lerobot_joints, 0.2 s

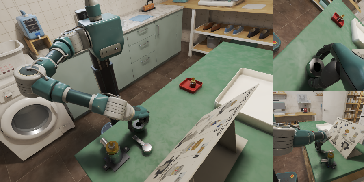R joints 91 42 -109 88 -51 57 106, 512 -80 24, -1 -1 -100, -24 97 -1, 67, tips 15 5 125, 24 88 126, 6 86 126, -10 40 66, -22 39 59. Torso joints 686. Camera 955 -288 602, -70 36 -62, 54 84 -12
{"j1.pos": 90.7, "j2.pos": 41.9, "j3.pos": -109.1, "j4.pos": 88.3, "j5.pos": -51.4, "j6.pos": 56.7, "j7.pos": 105.6, "grip.pos": 70, "thumb_x.pos": 15.4, "thumb_y.pos": 5.4, "thumb_z.pos": 124.7, "index_x.pos": 23.6, "index_y.pos": 88.4, "index_z.pos": 125.8, "middle_x.pos": 6.3, "middle_y.pos": 85.9, "middle_z.pos": 125.7, "ring_x.pos": -9.8, "ring_y.pos": 40.4, "ring_z.pos": 66.1, "little_x.pos": -21.7, "little_y.pos": 39.0, "little_z.pos": 59.3, "t1.pos": 685.6}

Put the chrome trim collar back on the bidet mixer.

{"j1.pos": 90.3, "j2.pos": 41.9, "j3.pos": -109.2, "j4.pos": 88.3, "j5.pos": -51.7, "j6.pos": 56.2, "j7.pos": 105.3, "grip.pos": 64, "thumb_x.pos": 15.4, "thumb_y.pos": 8.8, "thumb_z.pos": 124.7, "index_x.pos": 23.6, "index_y.pos": 85.5, "index_z.pos": 125.8, "middle_x.pos": 6.3, "middle_y.pos": 81.0, "middle_z.pos": 125.7, "ring_x.pos": -9.9, "ring_y.pos": 40.1, "ring_z.pos": 65.4, "little_x.pos": -21.6, "little_y.pos": 39.1, "little_z.pos": 59.5, "t1.pos": 685.6}
